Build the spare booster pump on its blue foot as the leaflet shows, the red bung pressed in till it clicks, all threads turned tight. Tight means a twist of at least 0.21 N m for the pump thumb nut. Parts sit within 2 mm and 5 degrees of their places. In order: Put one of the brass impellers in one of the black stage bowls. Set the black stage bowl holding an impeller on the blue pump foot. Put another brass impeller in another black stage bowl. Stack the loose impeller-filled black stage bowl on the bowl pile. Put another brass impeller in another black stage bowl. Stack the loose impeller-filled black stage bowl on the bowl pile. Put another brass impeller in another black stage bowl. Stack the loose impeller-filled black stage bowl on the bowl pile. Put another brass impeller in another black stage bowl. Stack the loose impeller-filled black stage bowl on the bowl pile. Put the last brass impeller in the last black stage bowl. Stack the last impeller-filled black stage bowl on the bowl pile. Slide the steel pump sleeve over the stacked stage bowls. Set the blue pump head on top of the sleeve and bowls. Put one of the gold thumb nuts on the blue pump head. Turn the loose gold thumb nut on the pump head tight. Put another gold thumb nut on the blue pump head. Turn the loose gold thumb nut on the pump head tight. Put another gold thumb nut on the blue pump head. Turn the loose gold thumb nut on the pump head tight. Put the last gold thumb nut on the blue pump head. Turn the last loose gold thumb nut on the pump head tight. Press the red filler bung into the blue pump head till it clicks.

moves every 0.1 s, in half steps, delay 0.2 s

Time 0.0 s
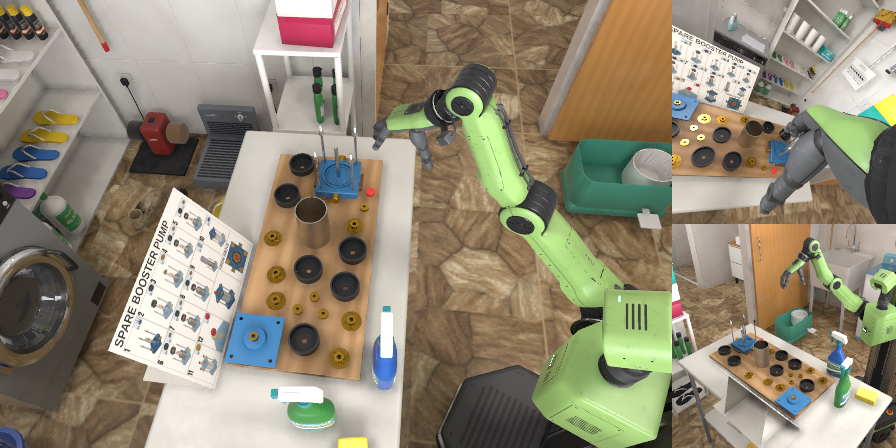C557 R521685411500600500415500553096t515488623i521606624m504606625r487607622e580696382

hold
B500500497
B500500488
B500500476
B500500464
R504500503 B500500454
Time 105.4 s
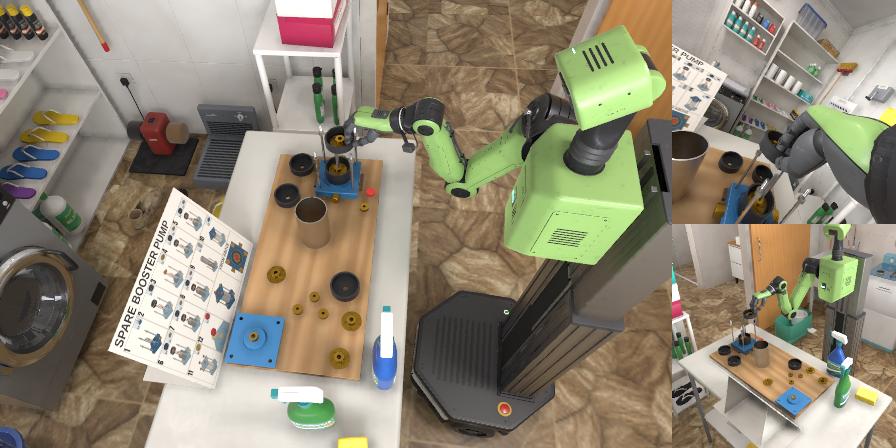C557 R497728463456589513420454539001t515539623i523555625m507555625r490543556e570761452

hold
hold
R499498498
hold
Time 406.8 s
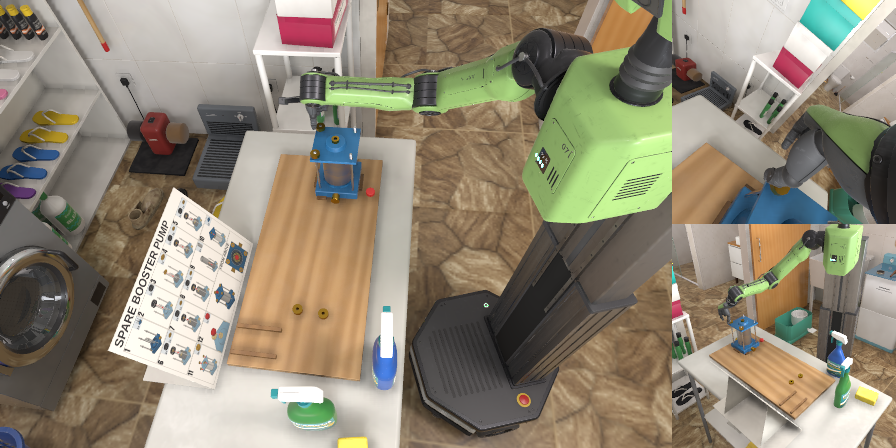C557 R470744500499600500506500600024t524519625i515572626m507544574r490540566e544699470

R533502486501520497500t490503499
R524502477t488497500
R506502472499488498500t486493501
R490502471499472498500t488489502
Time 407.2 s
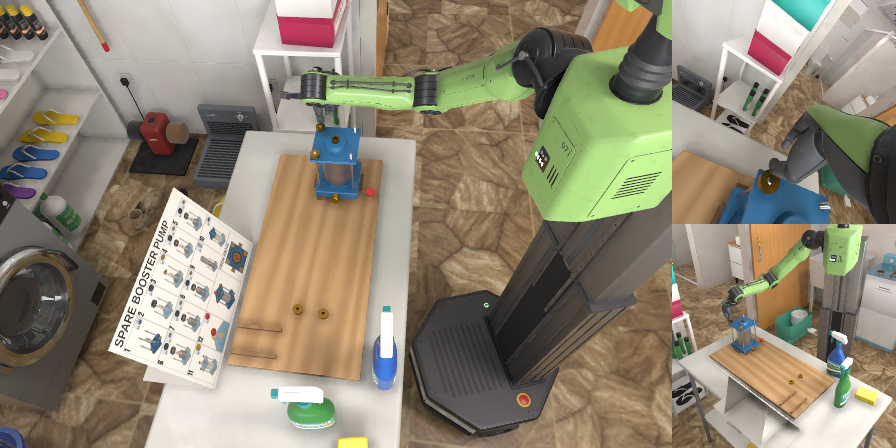C557 R476744500499600500525500597009t522533622i515572626m507544574r490540566e544699470

R477504476500462500500t493487502
R471504483500462500500t499486502
R470502493500470500500t503489502
R471500504500478500500t507493502
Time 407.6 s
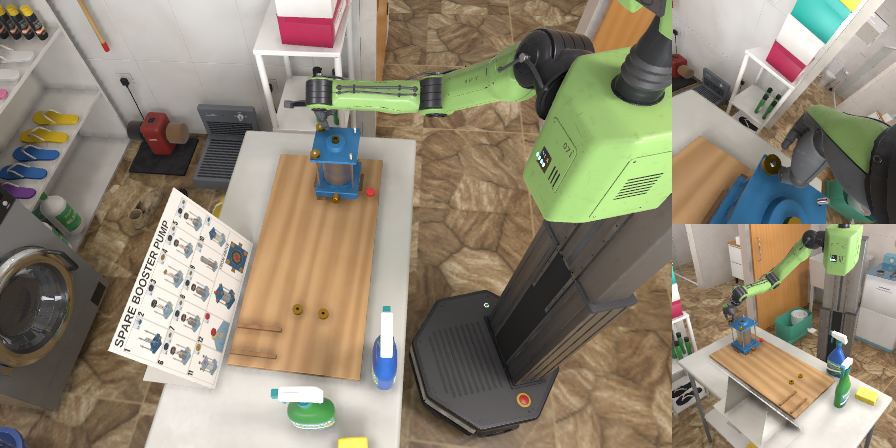C557 R473744495500600500502500600019t505523623i515572626m507544574r490540566e547701469

R475500513t509497502
R484500522501500502500t510502501
R497500526501510502500t509507500
R510502529500518500500t507510500
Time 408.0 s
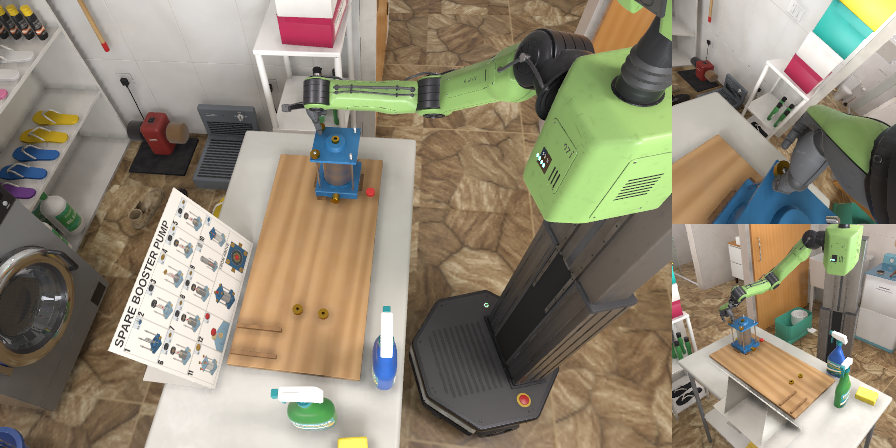C557 R468744496500600499491501600031t510512625i515572626m507544574r490540566e546701469

R523502524500526500500t504513499
R530500516500532500500t499514499
R538502508501534497500t496514498
R539502498501532497500t493511498
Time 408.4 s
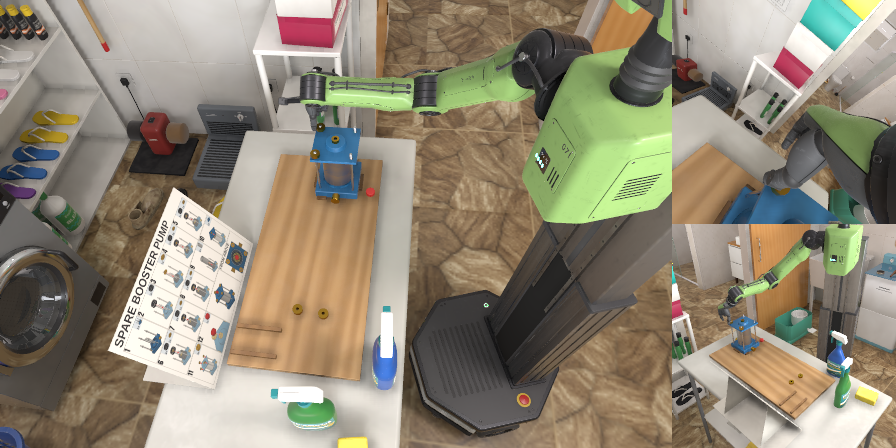C557 R470744500499600500506500600027t524515625i515572626m507544574r490540566e544699469

R534502487501520497500t488507499
R524502477t487500500
R509502473499488498500t487494501
R493502472500472500500t490490501
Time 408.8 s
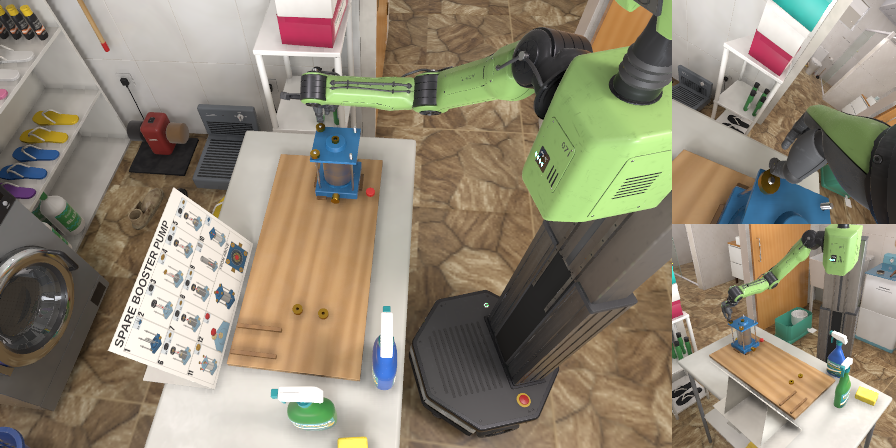C557 R476744500499600500524500597008t519534622i515572626m507544574r490540566e545700470

R479504477500464500500t494487502
R471502483500462500500t499486503
R467502492500470500500t504487503
R468502503500478500500t508492502
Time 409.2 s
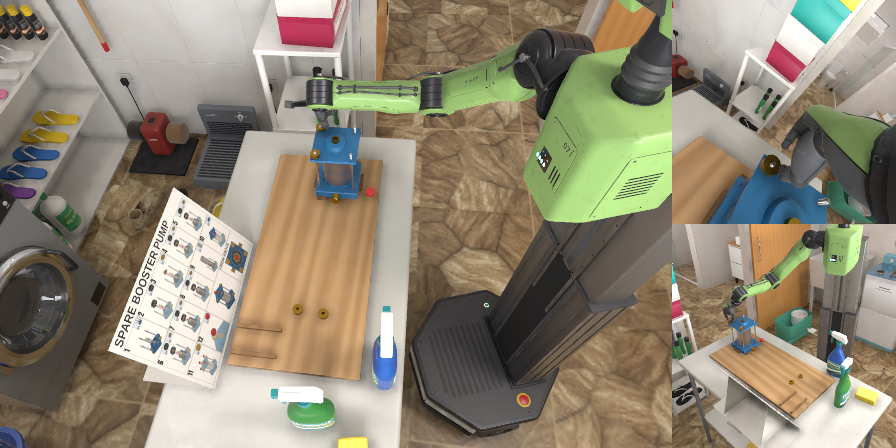C557 R474744496500600500505500600015t506528622i515572626m507544574r490540566e547701470

R475502513t511497501
R486500521500500500500t511503501
R498500528501510502500t509506500
R512500528501518502500t506509500
